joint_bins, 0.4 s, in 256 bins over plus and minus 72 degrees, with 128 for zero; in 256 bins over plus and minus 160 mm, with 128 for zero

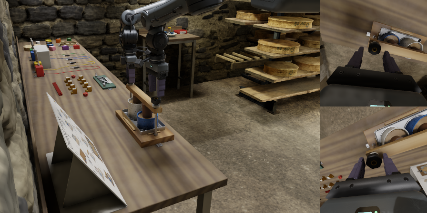R joints 64 17 -76 36 -73 -19 89, 601 -238 203, 0 0 -100, -24 97 0, 53. L joints 75 10 -102 75 -72 -11 3, 481 36 241, 0 1 -100, 47 -88 0, 57. Torso joints 732. Base. Camera 521 1101 653, -5 -91 -41, -100 5 1

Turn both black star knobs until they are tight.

128 128 128 128 128 128 128 143 122 124 125 117 134 128 122 156 128 128 128 128
